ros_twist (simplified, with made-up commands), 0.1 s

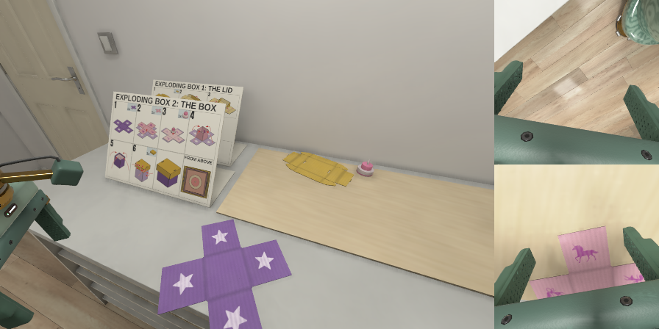R 396 -721 98, 0 3 -100, 99 -12 0, 96. L 423 241 151, 0 0 -100, -98 -18 0, 110. Base. Camera 234 -17 418, 81 -15 -56, -18 -98 0

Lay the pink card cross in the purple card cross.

right_twist: {linear: {x: -0.010, y: -0.083, z: -0.017}, angular: {x: 0.00, y: 0.00, z: 0.00}}
right_gripper: {position: 0.096}
left_twist: {linear: {x: 0.000, y: 0.000, z: 0.000}, angular: {x: 0.00, y: 0.00, z: 0.00}}
left_gripper: {position: 0.110}
cmd_vel: {linear: {x: 0.000, y: 0.000}, angular: {z: 0.00}}
